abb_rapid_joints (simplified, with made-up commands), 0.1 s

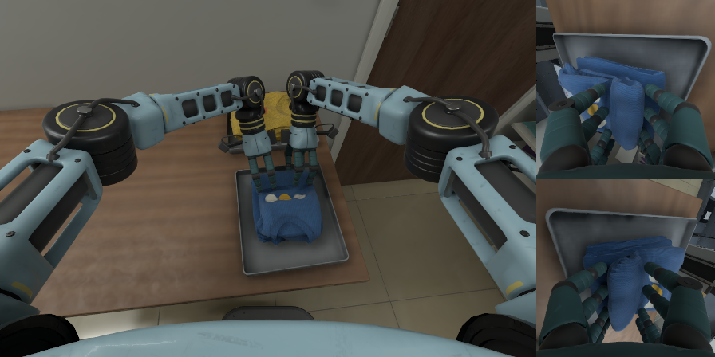R joints 81 7 -108 44 -63 95 25, 475 -82 69, -52 2 -86, -84 -18 51, 48, tips 19 -32 131, 19 32 131, -19 32 131, -19 -32 131. L joints 80 6 -103 50 -61 86 50, 461 9 69, -48 -19 -86, 85 12 -51, 48, tips 18 32 131, 19 -32 131, -19 -32 131, -19 32 131. Torso joints 738. Base. Head 0 57. Camera 125 0 604, 54 0 -84, 0 -100 0
T_ROB_R: MoveAbsJ [81.3,6.5,-107.6,44.2,-63.3,95.4,25.4], v10, fine, tool0;
T_ROB_R: g_MoveTo 47.8;
T_ROB_R: Set_thumb [18.7,-32.0,131.4];
T_ROB_R: Set_index [18.6,32.1,131.0];
T_ROB_R: Set_middle [-18.6,32.0,131.2];
T_ROB_R: Set_ring [-18.6,-32.0,131.3];
T_ROB_L: MoveAbsJ [79.7,5.8,-103.1,50.1,-60.6,86.4,49.7], v10, fine, tool0;
T_ROB_L: g_MoveTo 48.2;
T_ROB_L: Set_thumb [18.2,32.1,131.2];
T_ROB_L: Set_index [18.6,-32.4,131.1];
T_ROB_L: Set_middle [-18.6,-32.2,131.2];
T_ROB_L: Set_ring [-18.6,32.3,131.2];
Set_torso [737.7];
Set_base [0.0,0.0,0.0];
Set_head [-0.1,57.4];

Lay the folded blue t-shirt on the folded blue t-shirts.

T_ROB_R: MoveAbsJ [81.3,4.9,-107.4,40.6,-63.8,95.2,23.4], v150, fine, tool0;
T_ROB_R: g_MoveTo 49.2;
T_ROB_R: Set_thumb [18.7,-32.4,131.4];
T_ROB_R: Set_index [18.6,32.5,131.0];
T_ROB_R: Set_middle [-18.6,32.9,131.2];
T_ROB_R: Set_ring [-18.6,-32.6,131.2];
T_ROB_L: MoveAbsJ [80.2,5.4,-103.2,48.6,-61.4,85.9,48.7], v60, fine, tool0;
T_ROB_L: g_MoveTo 48.6;
T_ROB_L: Set_thumb [18.1,32.5,131.2];
T_ROB_L: Set_index [18.6,-32.8,131.1];
T_ROB_L: Set_middle [-18.6,-32.7,131.3];
T_ROB_L: Set_ring [-18.6,32.5,131.3];
Set_base [0.1,0.1,0.0];
